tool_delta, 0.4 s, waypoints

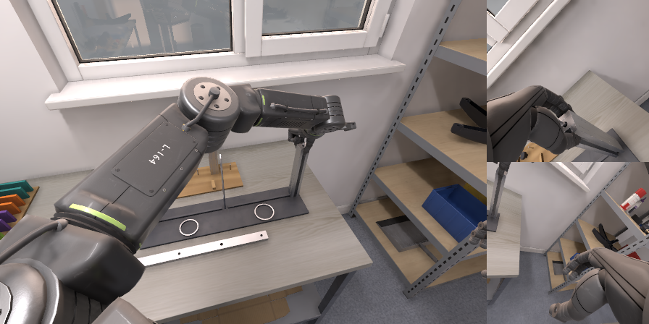R 389 368 184, -1 100 2, 45 -1 89, 46, tips 12 10 105, 20 69 106, 5 69 106, -8 34 56, -18 33 50. L 178 448 564, 0 100 0, 22 0 -98, 19, tips 13 -24 104, 20 -56 106, 5 -56 105, -8 -34 52, -17 -33 47. Base. Head 32 41. Camera 667, 0 66 75, 100 0 0

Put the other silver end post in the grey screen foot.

R500500500501500501501t500499500i500501500m500500500r500500499l499501499 L500498498499501519486t502483494i498514496m500510496r500500497l500500497 B500500500
